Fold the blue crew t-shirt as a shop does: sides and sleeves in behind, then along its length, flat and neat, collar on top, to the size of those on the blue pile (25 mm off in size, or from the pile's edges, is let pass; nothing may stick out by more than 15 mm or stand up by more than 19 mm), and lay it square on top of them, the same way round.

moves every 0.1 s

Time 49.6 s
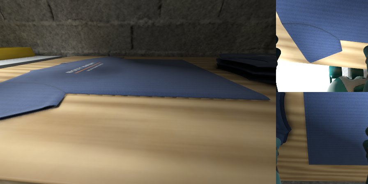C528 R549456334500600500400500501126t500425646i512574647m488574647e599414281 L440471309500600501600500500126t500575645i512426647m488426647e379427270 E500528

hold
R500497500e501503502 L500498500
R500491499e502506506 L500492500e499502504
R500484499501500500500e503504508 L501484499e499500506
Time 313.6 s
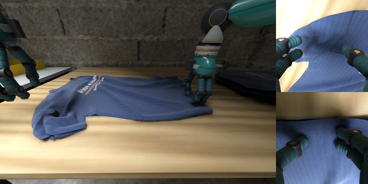C528 R552542325500600500500500400041t500470646i512529647m488529647e609469279 L431519300500600500461500592061t500540646i512462646m488461647e370472258 E500528

L503501499500507500500
L504501499500508500500
L504501498500509500500
Rt500499499 L504502498500510500500
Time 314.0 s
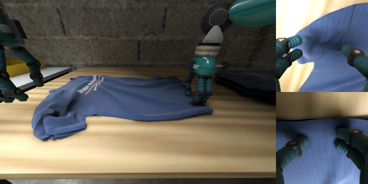C528 R552542325500600500500500400041t500470646i512529646m488529647e609469279 L432519299500600500473500596061t500540646i512462646m488461647e371473259 E500528

L505502498500512500500
Ri500500501 L506503497500513500500
L506503497501514499500
Rm500499500 L506504497500514499500
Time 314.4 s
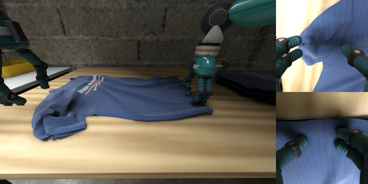C528 R552542325500600500500500400042t500470645i512529646m488529647e609469279 L435521298500600500490500600061t500540646i512462646m488461647e372474260 E500528

Rt500503500i500498500m500497500 L506504498500515500500
Rt500506499i500496499m500495499 L507504498500516500500
L507505497500516500500
Rt500503500 L507506497500517500500
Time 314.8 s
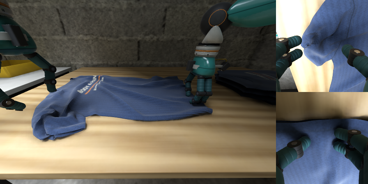C528 R552542325500600500500500400034t500474644i512526646m488525646e609469279 L438523297500600500517500599061t500540646i512462646m488461647e373476261 E500528

L507506498500517500500
Rt500499501 L507506498500517500500
Ri500500501m500500501 L507506497500517500500
L507506497500517499500
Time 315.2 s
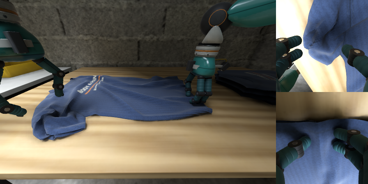C528 R552542325500600500500500400034t500474645i512525646m488524646e609469279 L441525296500600500542500591061t500540646i512462646m488461647e375478263 E500528

L507506498500517499500
L507507498500516500500
L507507498501515500500
L507507498501515500500
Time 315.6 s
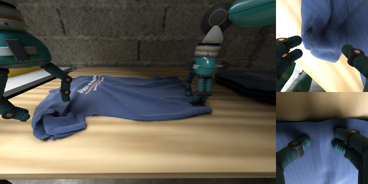C528 R552542325500600500500500400034t500474645i512525646m488524646e609469279 L444528295500600500563500578061t500540646i512462646m488461647e376480265 E500528

L506507498500514500500
L506508499500513500500
L505509499500512500500
L503509499500512500500
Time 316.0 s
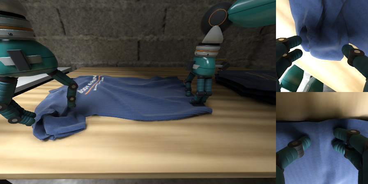C528 R552542325500600500500500400034t500474645i512525646m488524646e609469279 L446531294500600500575500566061t500540646i512462646m488461647e378482266 E500528

L502510499500510500500
L501511500500507500500
L500512500
L500514500
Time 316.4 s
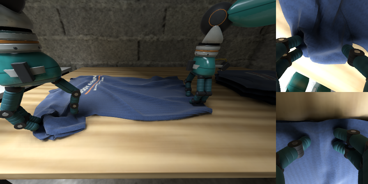C528 R552542325500600500500500400034t500474645i512525646m488524646e609469279 L446537294500600500582500557061t500540646i512462646m488461647e378484265 E500528

L500514500
L500512500
L500508500
L500505500
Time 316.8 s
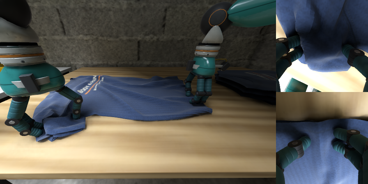C528 R552542325500600500500500400034t500474645i512525646m488524646e609469279 L446541294500600500582500557061t500540646i512462646m488461647e379487265 E500528

L500503500
Li500499501
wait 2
Lt500509500i500490500m500491500
Lt500517500i500479500m500480500
